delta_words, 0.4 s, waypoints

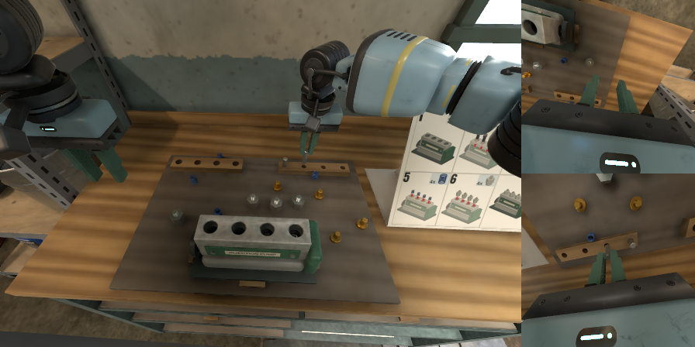R 119 370 417, 0 100 0, -100 0 4, 11. L -253 262 236, 0 100 0, -100 0 5, 33. Base. Head 3 48. Camera 471, 0 74 67, 100 0 0

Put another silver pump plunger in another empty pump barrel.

R left 75 up 74 near 114 tipaway 0 close 11 L right 0
